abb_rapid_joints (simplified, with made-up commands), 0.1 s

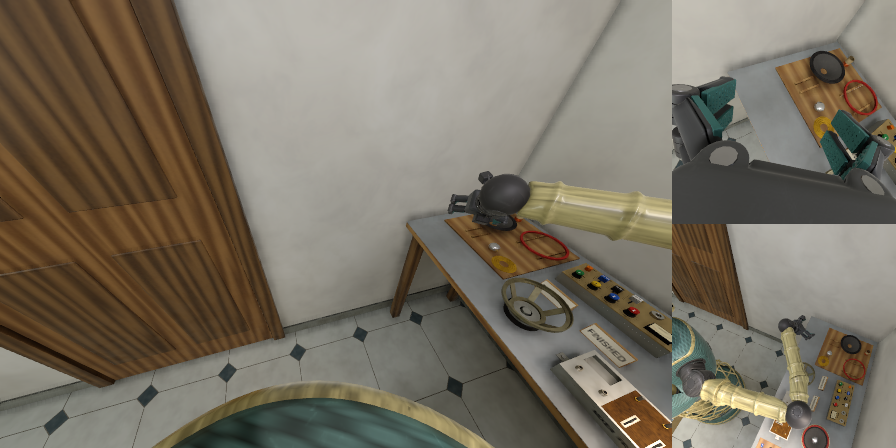R joints 116 56 66 124 53 72 86, 770 -262 247, 71 -14 -69, -19 -98 0, 112. Torso joints 610. Base. Camera 132 19 667, 74 18 -65, 24 -97 0
MoveAbsJ [115.7,56.4,65.7,123.7,52.9,72.3,86.2], v10, fine, tool0;
g_MoveTo 111.9;
Set_torso [609.5];
Set_base [0.0,0.0,0.0];

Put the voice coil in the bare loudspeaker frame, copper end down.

MoveAbsJ [114.5,57.4,64.5,118.6,52.2,68.0,82.5], v300, fine, tool0;
Set_base [0.1,0.0,0.0];
